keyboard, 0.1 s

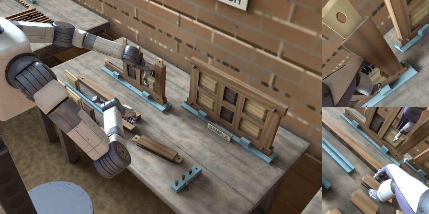R -175 1079 1109, -10 99 7, 52 0 85, 22, tips 17 27 124, 20 64 125, 4 63 125, -12 60 121, -28 61 109. L -42 991 1309, -1 100 0, -79 0 -61, 30, tips 15 -24 124, 21 -69 125, 4 -70 125, -13 -70 121, -28 -71 109. Base. Camera 1098, 0 66 75, 100 -1 0

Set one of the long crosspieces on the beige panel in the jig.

R> r2 x15 L> r3
